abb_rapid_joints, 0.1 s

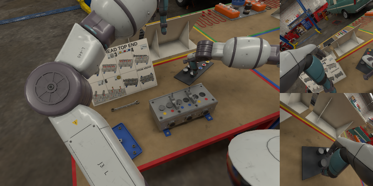R joints 135 50 -101 101 59 -78 67, 840 -278 55, -4 -15 -99, 97 -24 0, 27, tips 22 25 153, 22 91 154, 9 54 93. L joints 156 22 -86 79 85 -91 57, 804 -16 438, 0 0 -100, -100 0 0, 119, tips 22 14 152, 30 -130 154, 6 -130 154. Torso joints 323. Base. Camera 169 248 752, 66 -16 -73, -32 -94 -9
T_ROB_R: MoveAbsJ [135.3,49.6,-101.3,100.9,59.2,-78.2,66.7], vmax, fine, tool0;
T_ROB_R: g_MoveTo 27.0;
T_ROB_R: Set_thumb [21.5,25.2,153.0];
T_ROB_R: Set_index [21.8,91.2,154.4];
T_ROB_R: Set_middle [8.9,54.0,92.5];
T_ROB_L: MoveAbsJ [156.4,21.9,-86.4,79.3,85.4,-91.0,57.2], vmax, fine, tool0;
T_ROB_L: g_MoveTo 119.0;
T_ROB_L: Set_thumb [21.5,13.6,151.9];
T_ROB_L: Set_index [29.9,-129.6,153.6];
T_ROB_L: Set_middle [5.8,-130.2,154.5];
Set_torso [322.8];
Set_base [0.0,0.0,0.0];

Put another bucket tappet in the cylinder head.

T_ROB_R: MoveAbsJ [134.2,49.7,-101.4,101.0,58.3,-77.6,67.3], vmax, fine, tool0;
T_ROB_R: g_MoveTo 13.6;
T_ROB_R: Set_thumb [21.5,35.8,153.0];
T_ROB_R: Set_index [22.8,80.9,154.4];
T_ROB_R: Set_middle [8.8,54.1,92.7];
Set_base [0.0,-0.1,0.0];
